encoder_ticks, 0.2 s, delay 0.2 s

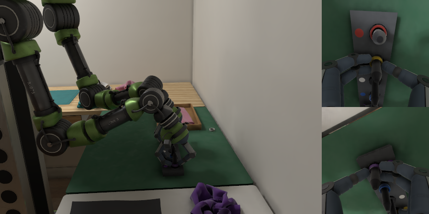R joints 4 4 113 -8 -78 -168, 536 -268 24, 0 0 -100, -96 29 0, 17, tips 0 -19 130, 12 15 130, -12 15 130. L joints -41 21 90 -24 -79 -144, 533 -111 24, 0 0 -100, 100 -4 0, 17, tips 0 20 129, 12 -15 131, -12 -13 131. Torso joints 555. Base. Camera 465 -1064 509, 3 94 -33, 100 -4 -2
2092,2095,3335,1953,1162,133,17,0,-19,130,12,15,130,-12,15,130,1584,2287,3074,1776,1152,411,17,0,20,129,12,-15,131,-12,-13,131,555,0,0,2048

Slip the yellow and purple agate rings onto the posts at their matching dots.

2092,2095,3335,1953,1162,133,20,0,-21,129,12,18,131,-12,17,130,1584,2287,3074,1776,1152,411,21,0,22,130,12,-18,131,-12,-15,131,554,0,0,2048
